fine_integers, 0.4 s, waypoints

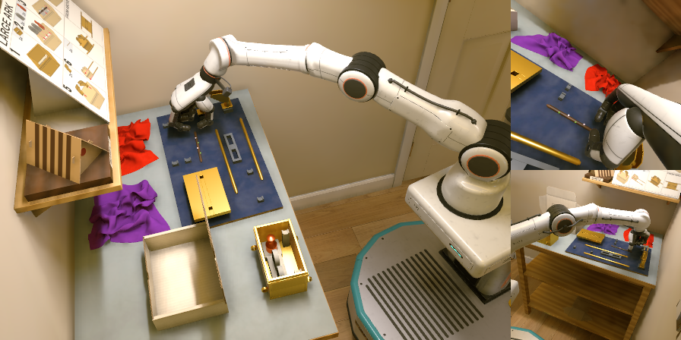R 622 -630 38, -1 0 -100, 96 -28 -1, 8, tips 24 46 155, 25 88 157, 9 62 105, -14 57 94, -30 56 85. Camera 885 507 1136, -25 -61 -76, -89 44 -6
62185,-62964,3844,-25092,-18791,67,765,2441,4570,15481,2526,8763,15700,907,6167,10526,-1379,5719,9366,-3023,5572,8492

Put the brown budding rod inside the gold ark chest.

62155,-63199,3281,-25130,-18786,52,731,2425,4537,15443,2499,8725,15650,852,6172,10534,-1470,5677,9334,-2940,5569,8479
